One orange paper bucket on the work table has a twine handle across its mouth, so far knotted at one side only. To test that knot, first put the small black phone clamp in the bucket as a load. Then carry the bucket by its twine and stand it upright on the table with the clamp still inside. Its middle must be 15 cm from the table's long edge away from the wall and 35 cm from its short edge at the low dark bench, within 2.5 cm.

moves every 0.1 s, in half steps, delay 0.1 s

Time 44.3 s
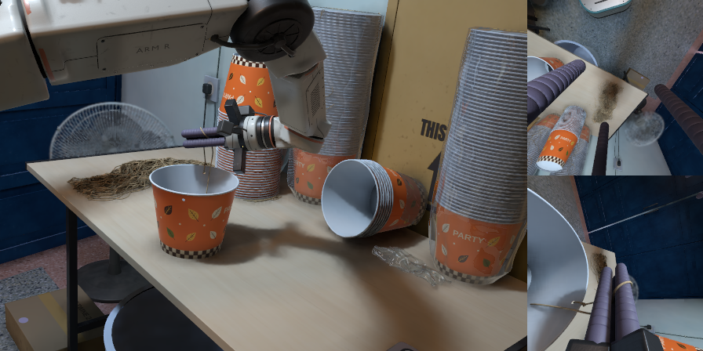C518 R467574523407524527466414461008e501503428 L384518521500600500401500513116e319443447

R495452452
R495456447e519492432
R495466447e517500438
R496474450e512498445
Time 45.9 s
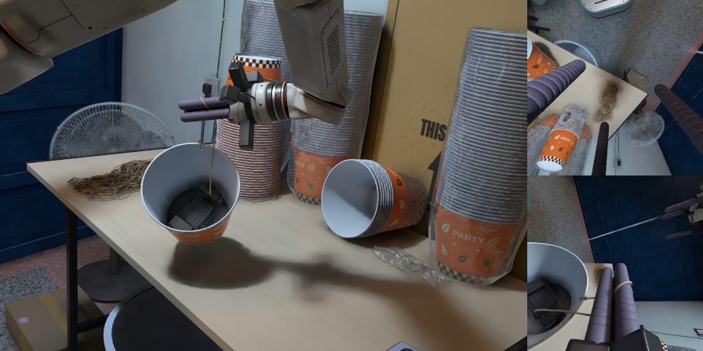C518 R471552488407525528466414461008e499478398 L384518521500600500401500513116e319443447

R552492442e484476516
R559496433e487482521
R565498427e487488527
R564500429e491496533
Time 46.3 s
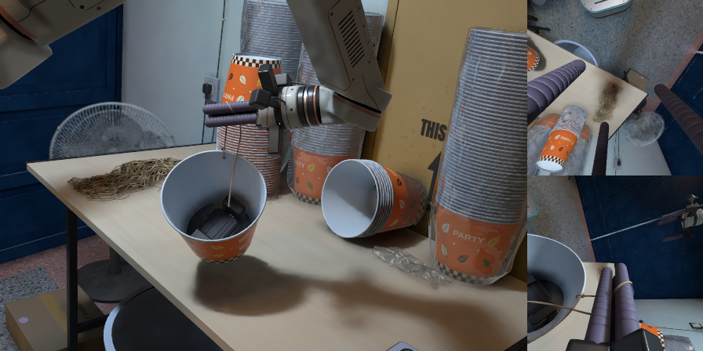C518 R484551475407525528466415461008e494471401 L384518521500600500401500513116e319443447

R559498433e497504533
R552498442e501510528
R543500449e509516510
R533500460e516520491
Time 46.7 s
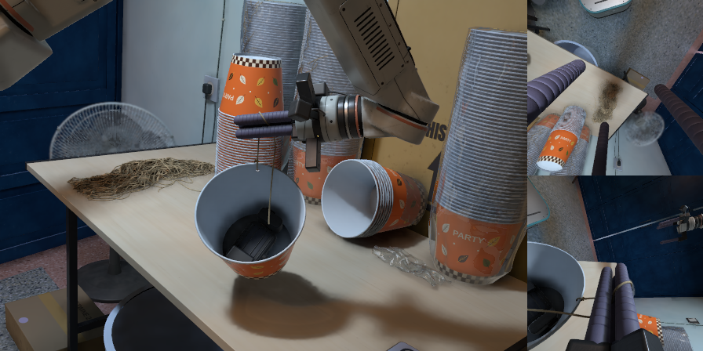C518 R497551462407525528466415461008e491469407 L384518521500600500401500513116e319444447

R526498469e518518485
R517498476e513514494
R509498486e507510504
R502498494e504508506 L496500499
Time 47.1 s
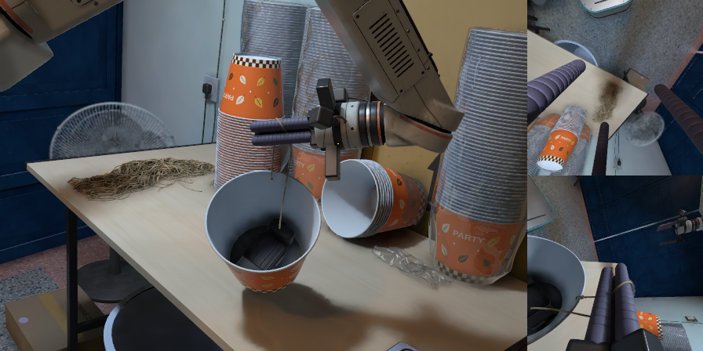C518 R503551456407524527466414461008e494471405 L384518521500600500401500513116e319443447

hold
hold
hold
hold
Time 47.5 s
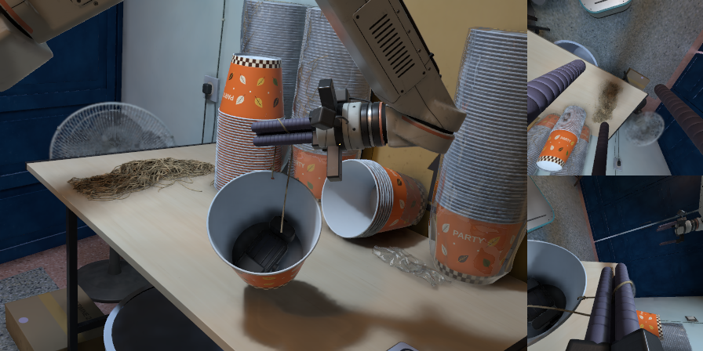C518 R503551456407524527466414461008e494472405 L384518521500600500401500513116e319443447

hold
hold
hold
hold
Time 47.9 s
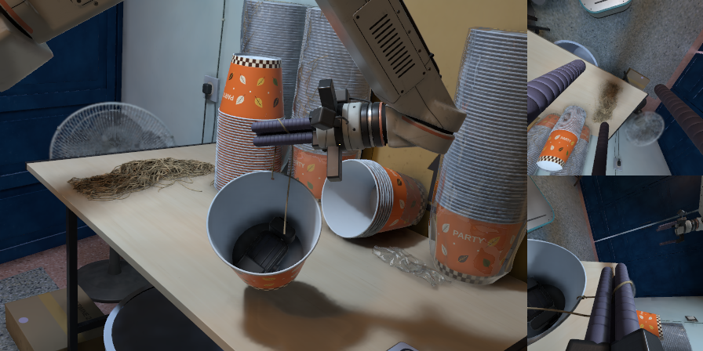C518 R503551456407524527466414461008e494472405 L384518521500600500401500513116e319443447

hold
hold
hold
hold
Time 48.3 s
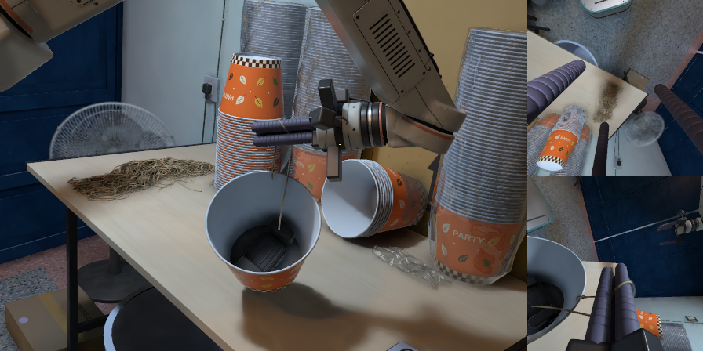C518 R503551456407524527466414461008e494472405 L384518521500600500401500513116e319443447

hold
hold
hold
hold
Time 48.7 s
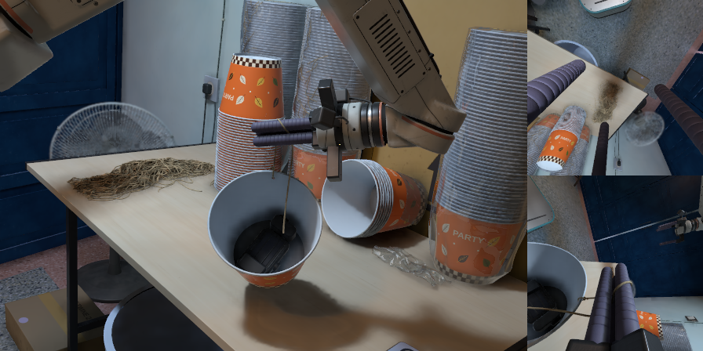C518 R503551456407524527466414461008e494472405 L384518521500600500401500513116e319443447

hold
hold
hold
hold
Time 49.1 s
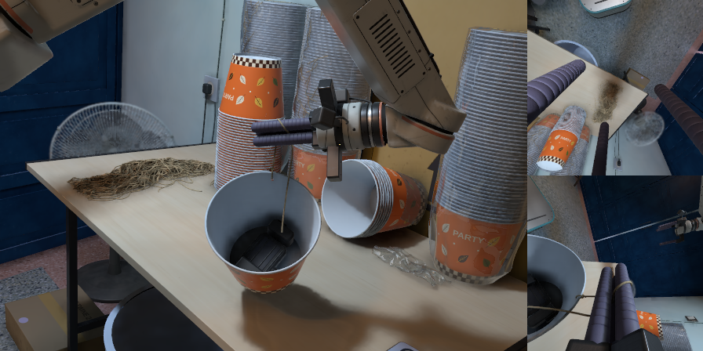C518 R503551456407524527466414461008e494472405 L384518521500600500401500513116e319443447

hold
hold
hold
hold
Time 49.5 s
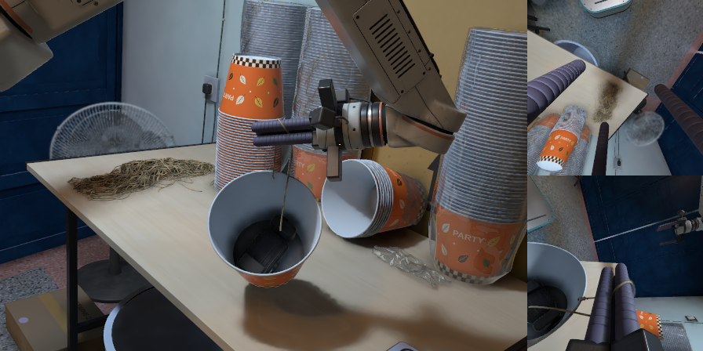C518 R503551456407524527466414461008e494472405 L384518521500600500401500513116e319443447

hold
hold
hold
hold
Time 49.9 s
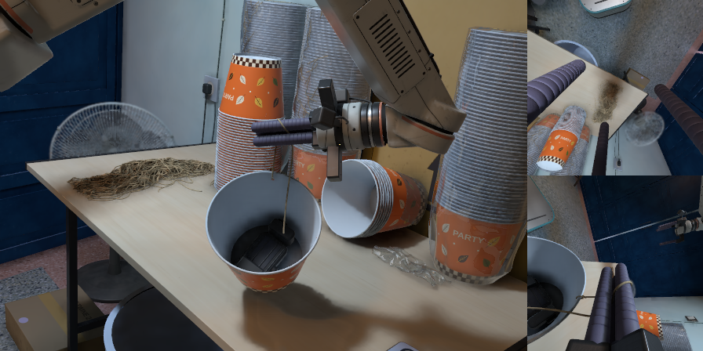C518 R503551456407524527466414461008e494472405 L384518521500600500401500513116e319443447

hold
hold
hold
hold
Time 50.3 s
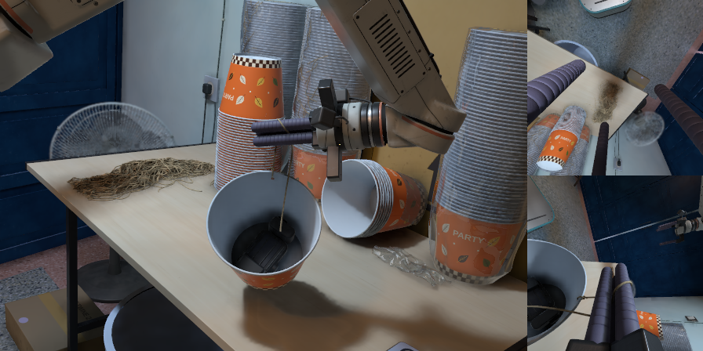C518 R503551456407524527466414461008e494472405 L384518521500600500401500513116e319443447

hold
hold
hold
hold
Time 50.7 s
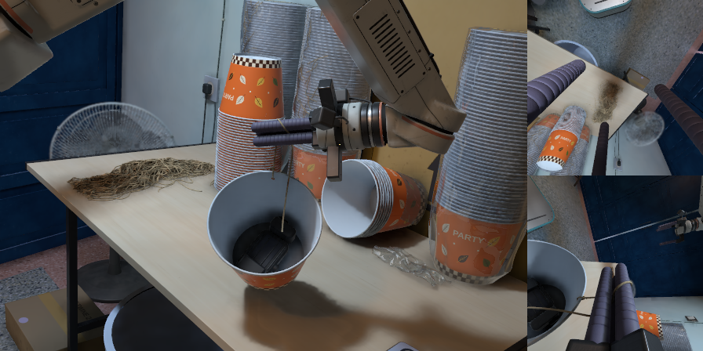C518 R503551456407524527466414461008e494472405 L384518521500600500401500513116e319443447

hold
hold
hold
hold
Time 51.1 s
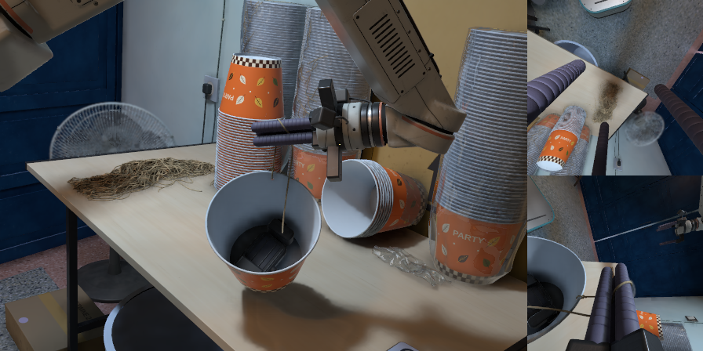C518 R503551456407524527466414461008e494472405 L384518521500600500401500513116e319443447

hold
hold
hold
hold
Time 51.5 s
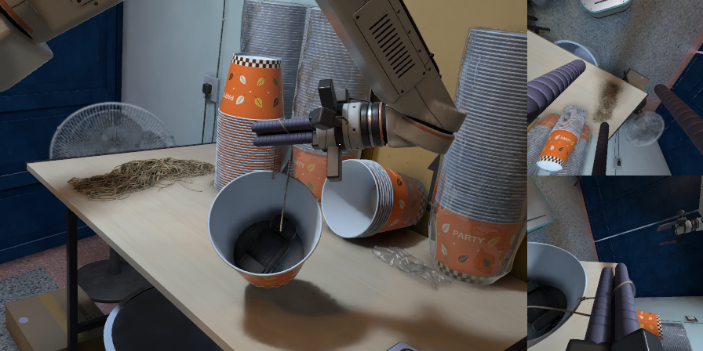C518 R503551456407524527466414461008e494472405 L384518521500600500401500513116e319443447

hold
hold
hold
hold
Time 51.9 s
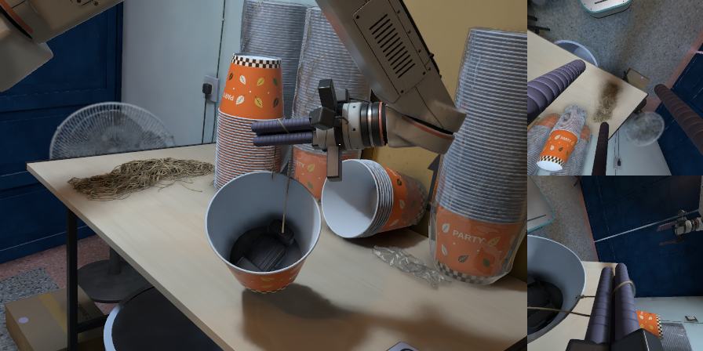C518 R503551456407524527466414461008e494472405 L384518521500600500401500513116e319443447

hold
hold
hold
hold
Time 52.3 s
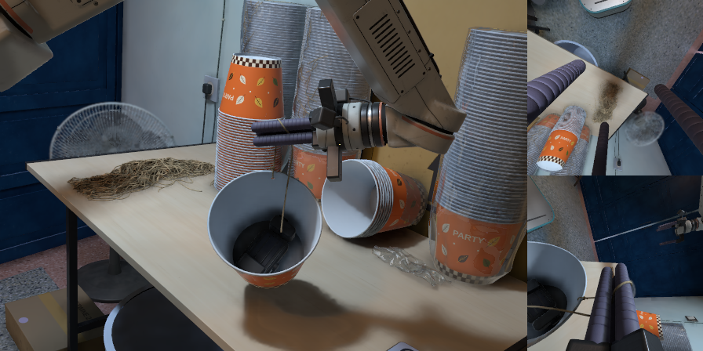C518 R503551456407524527466414461008e494472405 L384518521500600500401500513116e319443447

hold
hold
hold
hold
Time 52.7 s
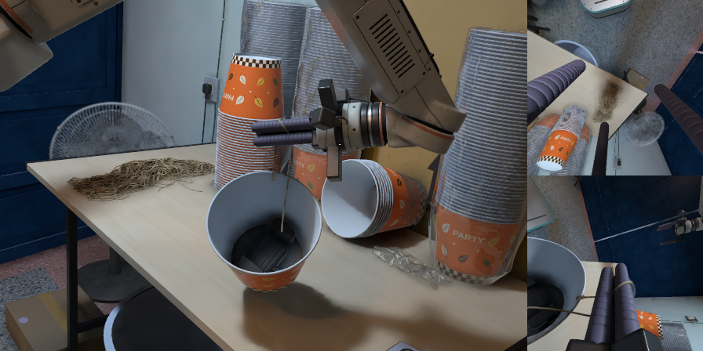C518 R503551456407524527466414461008e494472405 L384518521500600500401500513116e319443447

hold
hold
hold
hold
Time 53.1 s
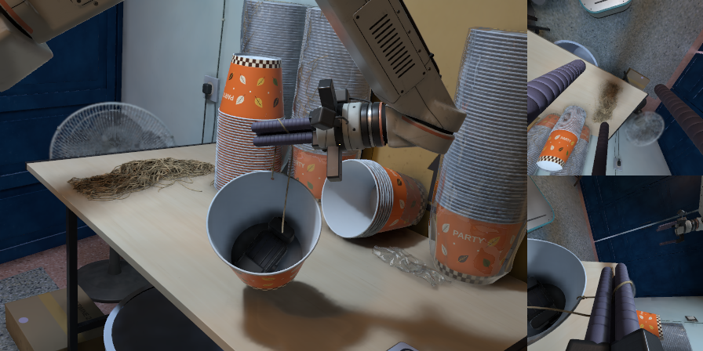C518 R503551456407524527466414461008e494472405 L384518521500600500401500513116e319443447

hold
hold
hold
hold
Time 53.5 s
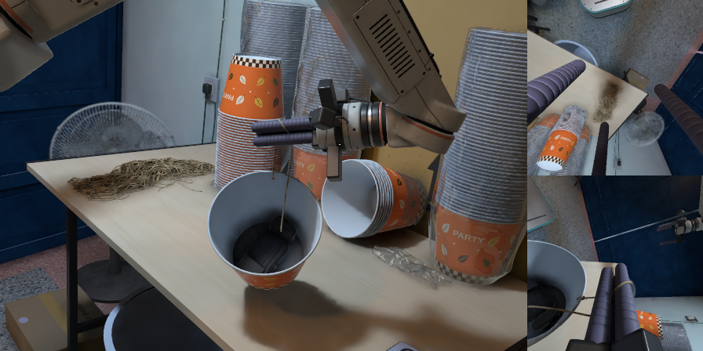C518 R503551456407524527466414461008e494472405 L384518521500600500401500513116e319443447

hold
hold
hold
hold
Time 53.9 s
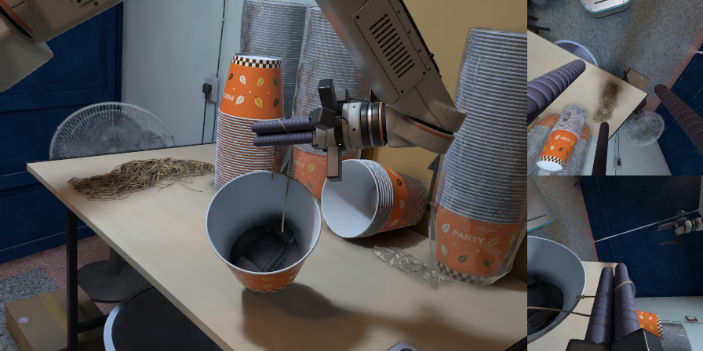C518 R503551456407524527466414461008e494472405 L384518521500600500401500513116e319443447

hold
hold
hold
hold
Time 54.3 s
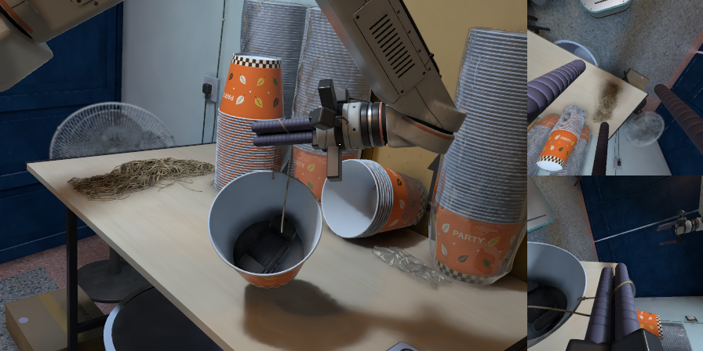C518 R503551456407524527466414461008e494472405 L384518521500600500401500513116e319443447

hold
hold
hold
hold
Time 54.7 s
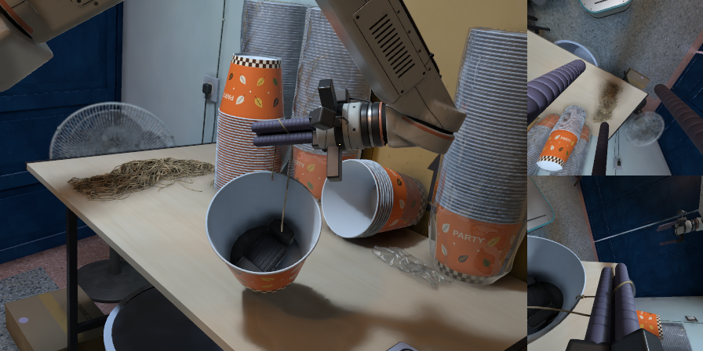C518 R503551456407524527466414461008e494472405 L384518521500600500401500513116e319443447

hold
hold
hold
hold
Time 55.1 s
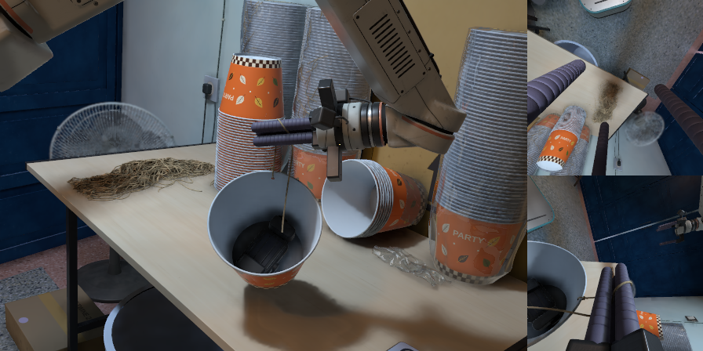C518 R503551456407524527466414461008e494472405 L384518521500600500401500513116e319443447

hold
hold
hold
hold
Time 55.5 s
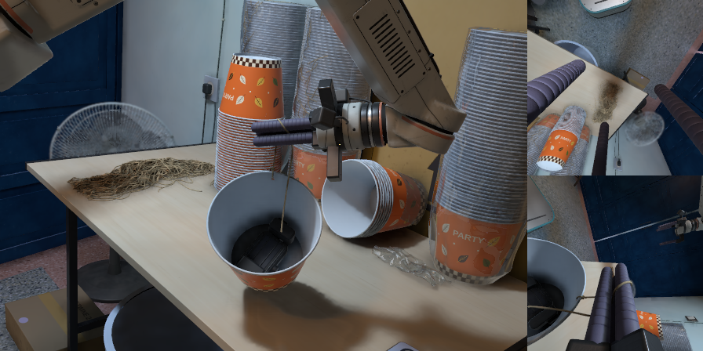C518 R503551456407524527466414461008e494472405 L384518521500600500401500513116e319443447

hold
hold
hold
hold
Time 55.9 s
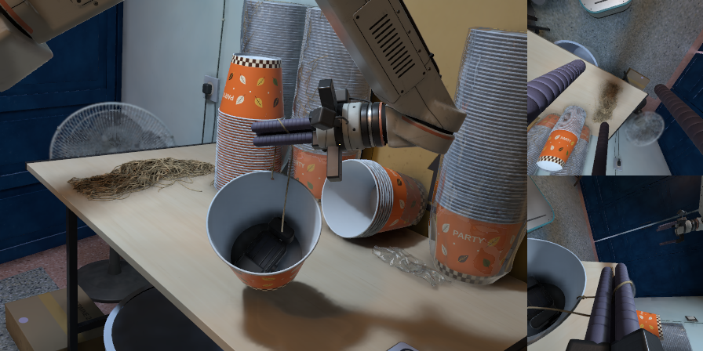C518 R503551456407524527466414461008e494472405 L384518521500600500401500513116e319443447

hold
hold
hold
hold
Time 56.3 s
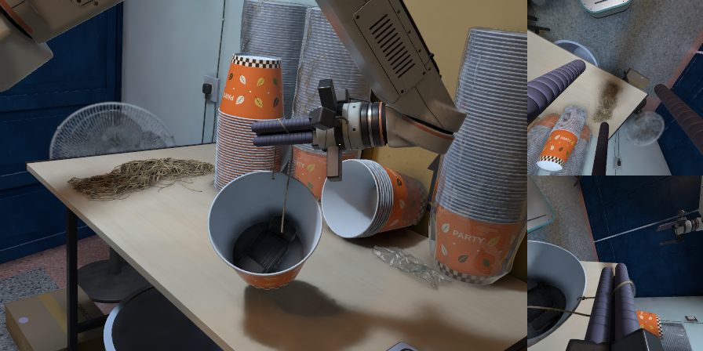C518 R503551456407524527466414461008e494472405 L384518521500600500401500513116e319443447

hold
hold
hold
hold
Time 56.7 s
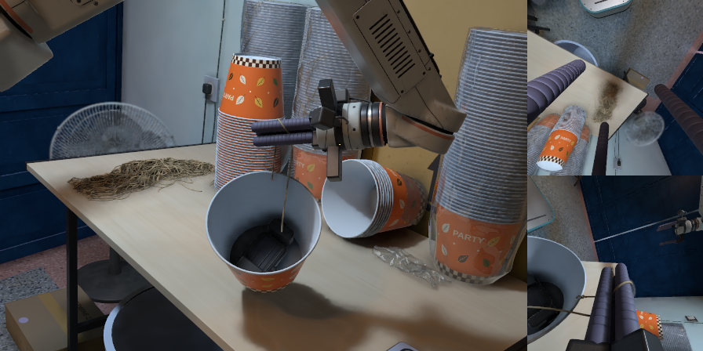C518 R503551456407524527466414461008e494472405 L384518521500600500401500513116e319443447

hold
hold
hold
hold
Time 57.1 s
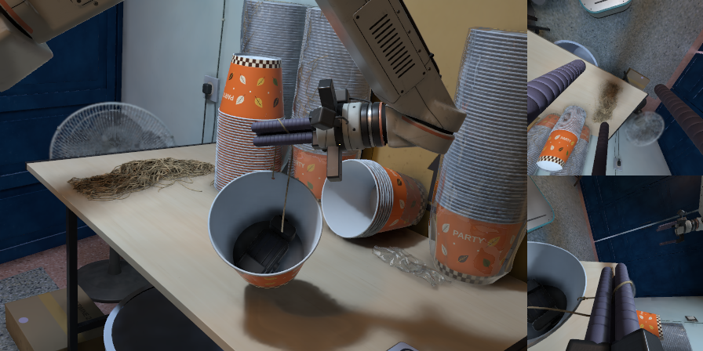C518 R503551456407524527466414461008e494472405 L384518521500600500401500513116e319443447

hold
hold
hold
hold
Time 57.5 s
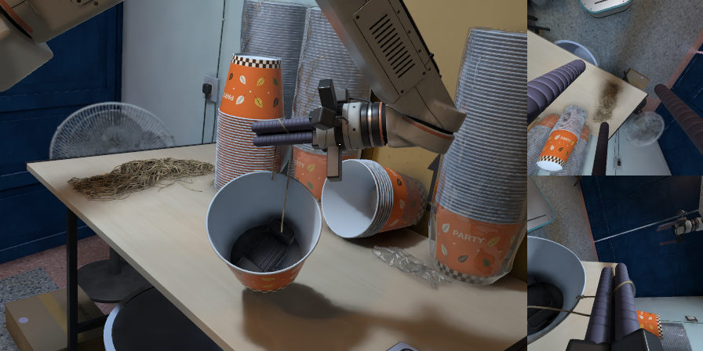C518 R503551456407524527466414461008e494472405 L384518521500600500401500513116e319443447

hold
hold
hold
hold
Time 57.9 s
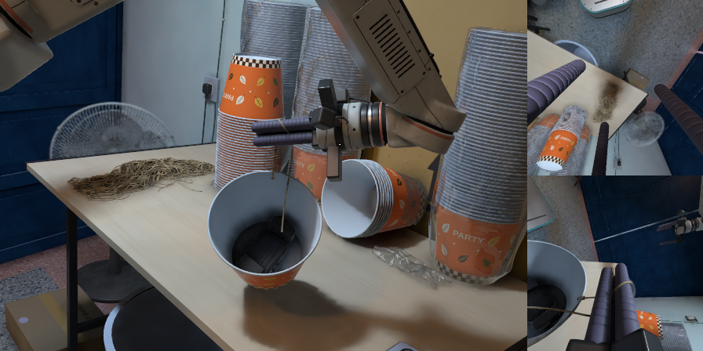C518 R503551456407524527466414461008e494472405 L384518521500600500401500513116e319443447

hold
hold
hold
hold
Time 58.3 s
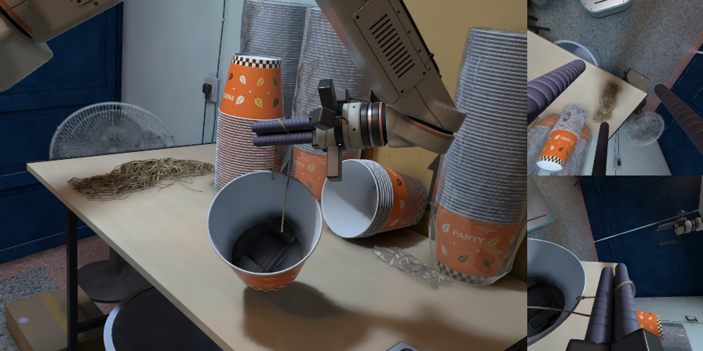C518 R503551456407524527466414461008e494472405 L384518521500600500401500513116e319443447

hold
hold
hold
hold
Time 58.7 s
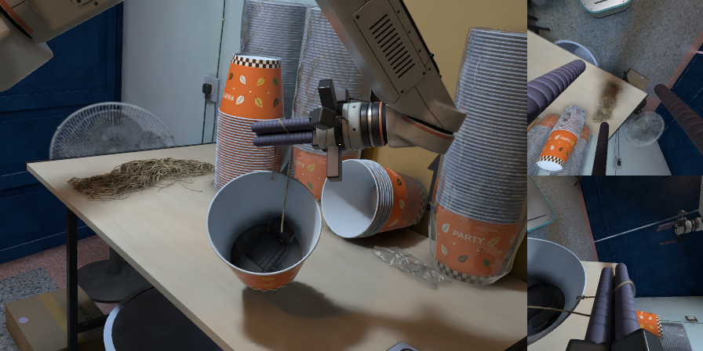C518 R503551456407524527466414461008e494472405 L384518521500600500401500513116e319443447

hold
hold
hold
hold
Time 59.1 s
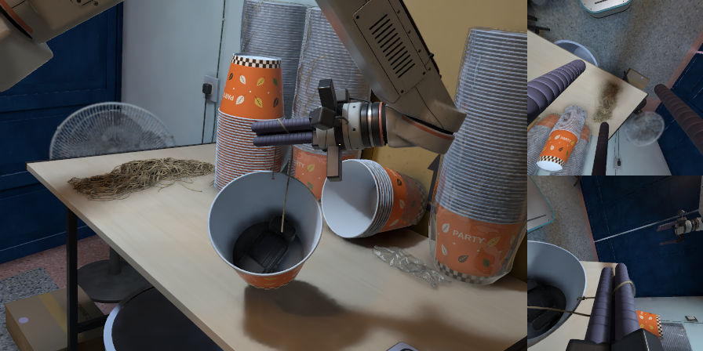C518 R503551456407524527466414461008e494472405 L384518521500600500401500513116e319443447

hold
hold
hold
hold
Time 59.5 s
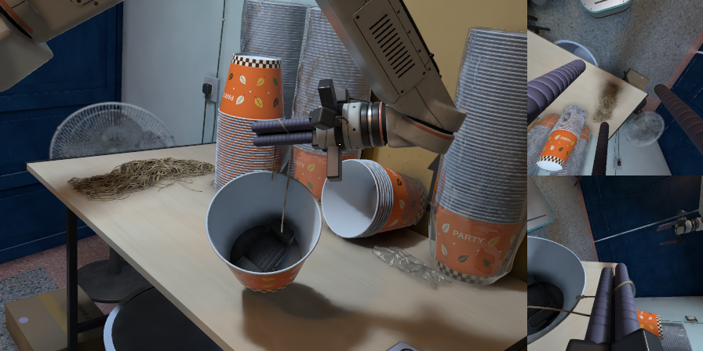C518 R503551456407524527466414461008e494472405 L384518521500600500401500513116e319443447

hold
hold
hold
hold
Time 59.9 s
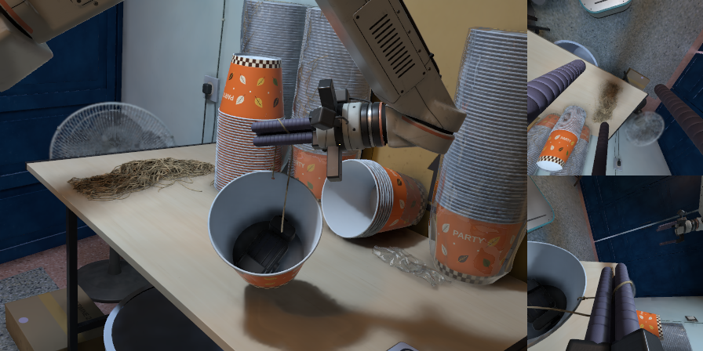C518 R503551456407524527466414461008e494472405 L384518521500600500401500513116e319443447

R498500495
R498506493
R497514490
R496518488
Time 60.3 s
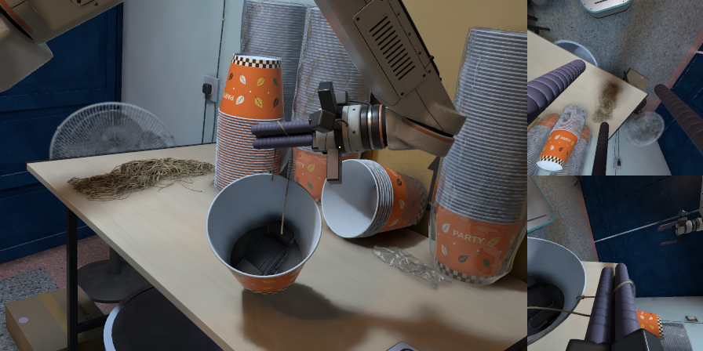C518 R503552455407524527466414461008e494472405 L384518521500600500401500513116e319443447

R496520494
R498520506
R503518522
R506514538e513530517
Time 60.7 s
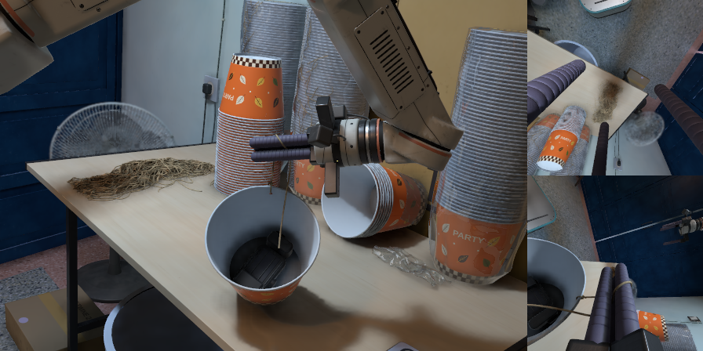C518 R503557455407524527466414461008e495475407 L384518521500600500401500513116e319443447

R507514547e514534522
R510514552e516536522
R509516554e518540521
R509520554e516544522
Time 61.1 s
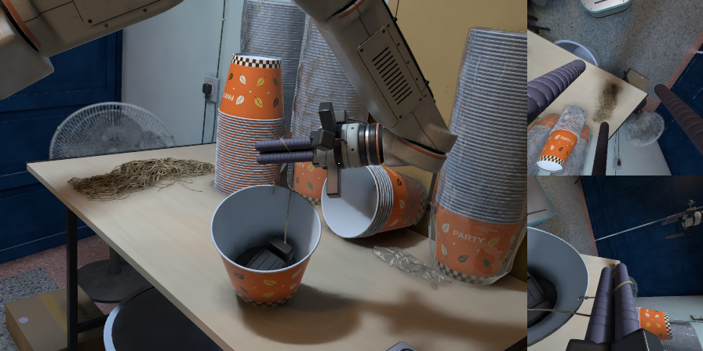C518 R505561466407524526467414461008e498481411 L384518521500600500401500513116e319443447

R508524551e515548524
R507528547e514550526
R507530542e512548527
R506530538e510548527
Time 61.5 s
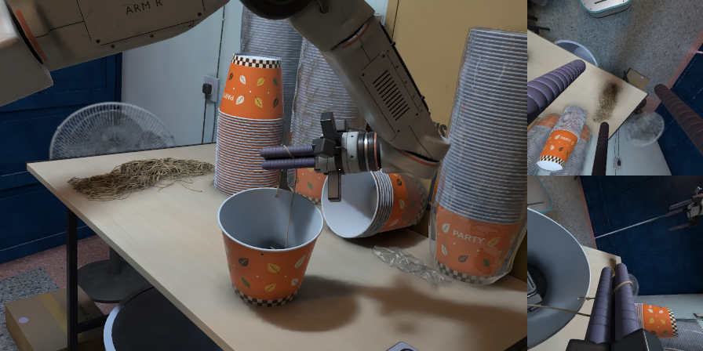C518 R508568478407524526467414461008e501491416 L384518521500600500401500513116e319444447

R505526529e507542522
R502522518e505534516
R499514508
R497506501
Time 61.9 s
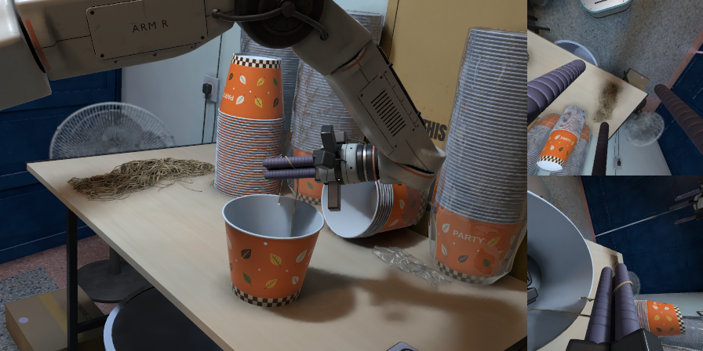C518 R509574484407524527466414461008e503499420 L384518521500600500401500513116e319443447

hold
hold
hold
hold
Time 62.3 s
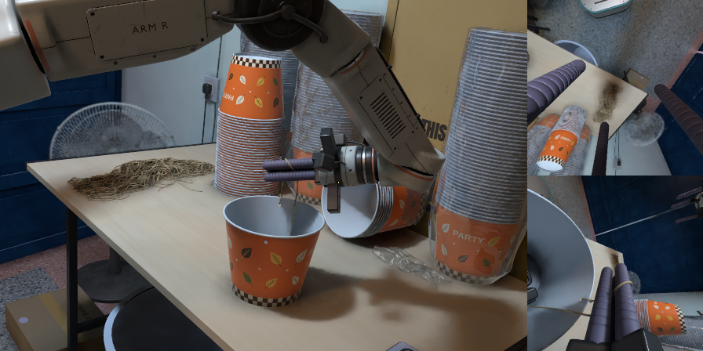C518 R509574484407524527466414461008e503500421 L384518521500600500401500513116e319444447

hold
hold
hold
hold
